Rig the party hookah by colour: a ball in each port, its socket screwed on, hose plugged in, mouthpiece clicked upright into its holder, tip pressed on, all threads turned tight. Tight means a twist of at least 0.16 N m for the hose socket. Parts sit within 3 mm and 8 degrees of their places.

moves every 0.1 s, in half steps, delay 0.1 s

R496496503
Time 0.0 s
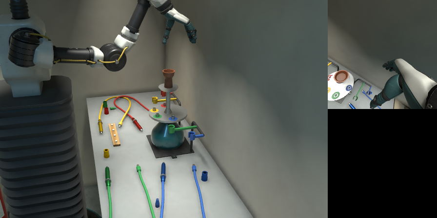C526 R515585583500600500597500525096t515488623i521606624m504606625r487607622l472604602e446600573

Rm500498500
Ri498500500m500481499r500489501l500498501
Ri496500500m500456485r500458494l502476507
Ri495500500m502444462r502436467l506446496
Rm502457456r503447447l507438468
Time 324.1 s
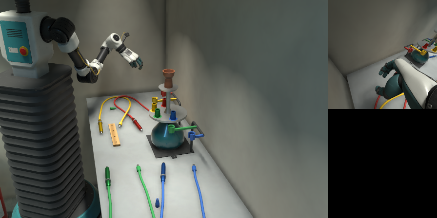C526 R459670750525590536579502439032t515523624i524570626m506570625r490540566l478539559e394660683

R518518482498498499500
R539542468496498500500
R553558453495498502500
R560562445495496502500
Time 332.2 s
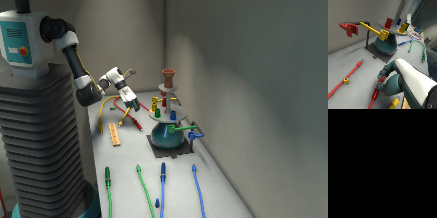C526 R462705669528595515549500413008t515534624i523556625m506559624r490543556l478542551e411657608

hold
B500500499
B496497490
B490493473
B483489455
B479486443
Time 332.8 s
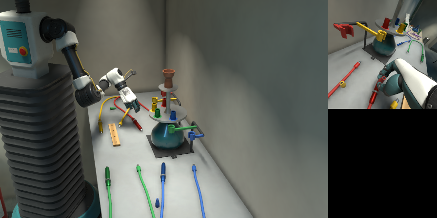C526 R463705663528595514546499411008t515534624i523556625m506559624r490543556l478542551e410657604

B477485439
B478486442
B482489453
B489493470
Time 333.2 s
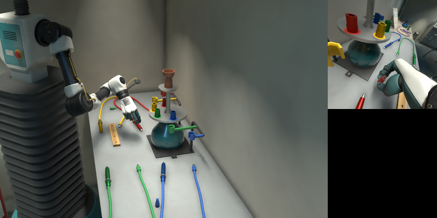C526 R466705629530595510530500405008t515534624i523556625m506559624r490543556l478542551e403657580

hold
Rt502518494
hold
hold
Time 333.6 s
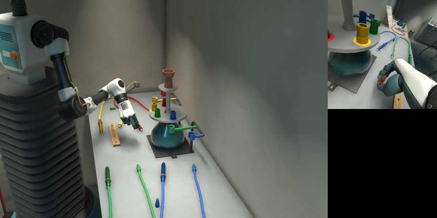C526 R465705619531595508525500403008t515534624i523556625m506559624r490543556l478542551e400658575

hold
hold
hold
hold
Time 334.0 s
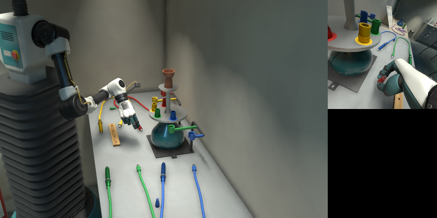C526 R465705619531595508525500403008t514534624i523556625m506559625r490543556l478542551e400657574

hold
R500530504
R499562502
R497578501
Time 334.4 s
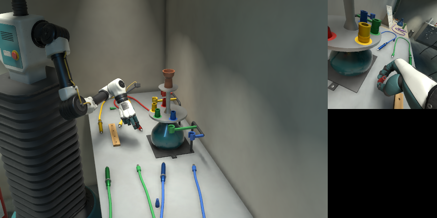C526 R465707619530595508525500403008t514534624i523556625m506559625r490543556l478542551e399658575

R496576503
R496562503
R498542504
R499520502
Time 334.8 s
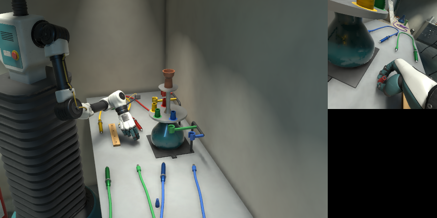C526 R465723619530595508525500403008t514534624i523556625m506559625r490543556l478542551e393663581

hold
hold
Rt502514495i499493497m500493497
R499498502t501505499i500498499m500498499
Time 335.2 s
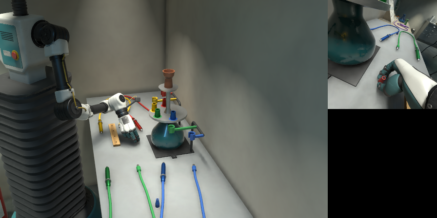C526 R465726619531595508525500403008t514534624i523556625m506559624r490543556l478542551e392664582

Rt500499500i500501500m500501500
R499494502t500497500i500503500m500503500
R497472501t500495500i500505500m500505500
R495448504t500489500i500515500m500512501r500498503l500499501
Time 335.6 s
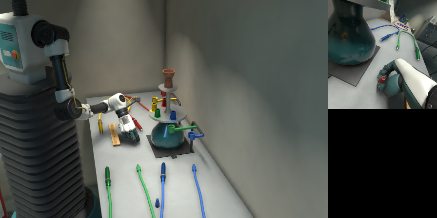C526 R465726619530595508525500403012t514532624i524558625m506561624r490543556l478542551e392664582

R498438526t501492500i500513500m500510501r500497504l501498505
R504442554501498498500i500508500m500505501r500498507l500499504
R507452582499498497500r500500505l500499503
R507460600499496497500r500500503l500500502
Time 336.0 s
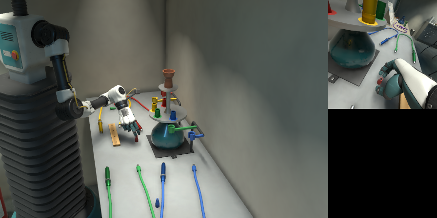C526 R465715624531595508525500403033t515523624i524571625m506571625r490540560l478540555e394664583

R503460607r500500502
R500458604500496500500r500500502l501500502
R497454602500496500500t500501500r500500502
R494450598500496500500r500500502l500500502
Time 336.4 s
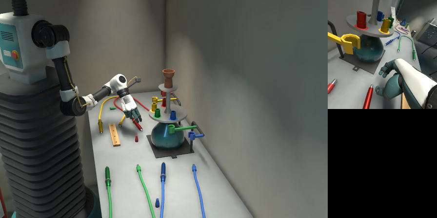C526 R466706645532594509528500404033t515523624i524570625m506570625r490541564l478540557e392670606

R496452599500494500500l500500502
R504462601500492500500
R523492595500490500500
R541522586500488500500
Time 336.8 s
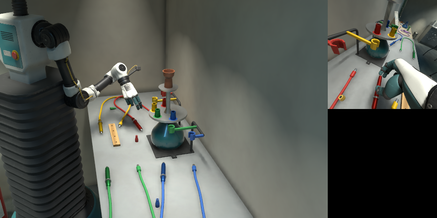C526 R466697666531595510532499405032t515523624i524570625m506570625r490541566l478540559e391670628

R551550571499490502500
R553564559500490500500
R548566543502492501500
R536556530502494501500
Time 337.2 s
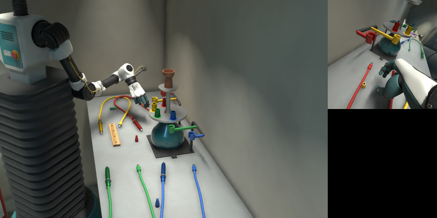C526 R476706683529595511539499408032t515524624i524570625m506570625r490541566l478540559e398665642

R521534515502496501500
hold
hold
hold
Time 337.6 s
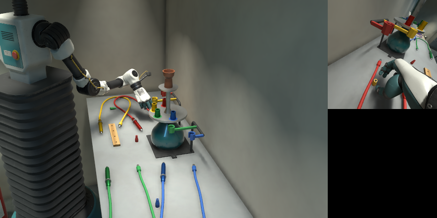C526 R481715687528595512542499409032t515524624i524570625m506570625r490541566l478540559e402662646

hold
hold
R497496496
hold
hold
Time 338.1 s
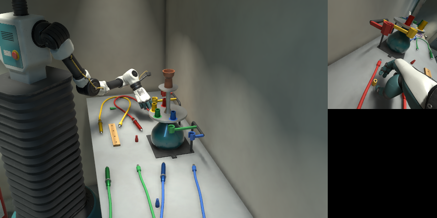C526 R481714687528595513542500409032t515524624i524570625m506570625r490541566l478540559e402662646

hold
R503514499
R506530501
R510536503
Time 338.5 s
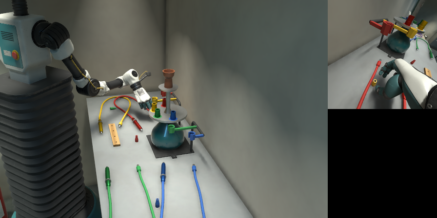C526 R481716687528595513542500409032t515524624i524570625m506570625r490541566l478540559e402662646

R510534503
R508530502
R505526503
R504514502
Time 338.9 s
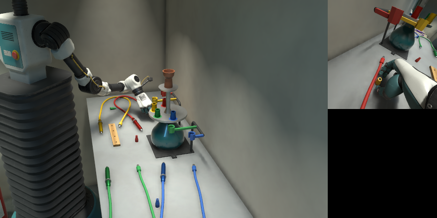C526 R484724687528595512542500409032t515524624i524570625m506570625r490541566l478540559e404660649

hold
hold
hold
Rt500504500i500496500m500495500
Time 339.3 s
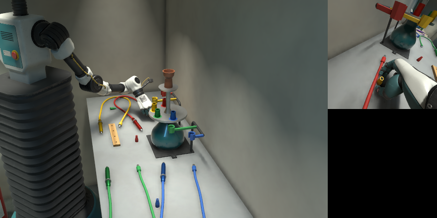C526 R484725687529595512541499409032t515524624i524570625m506570625r490541566l478540559e405659650

hold
Ri500495500m500495500
Rt500503500i500495500m500494500
Rt500503501i500494500m500495500
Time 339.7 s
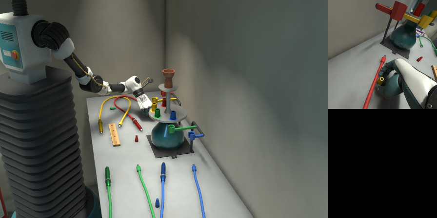C526 R484725687529595512541499409025t515527624i524569626m506565625r490541566l478540559e405659650

Ri500494500m500494500
Rt500504500i499498499m500494499
Rt500506500i499498499m500494500
Rt499506500m500495500
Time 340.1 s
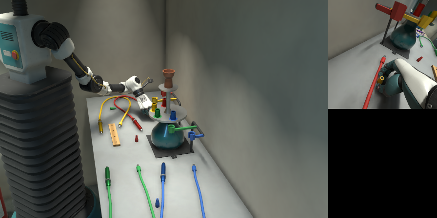C526 R485725687529595512541499409018t516530625i524566626m506559625r490541566l478540559e405659650

Rt500504499i499495499m500499499
Rt500513496i499490498m500494497r500500498l501500498
Rt501521492i498486497m499490495r500500497
R496498500t501521492i498486496m499488495l501500497
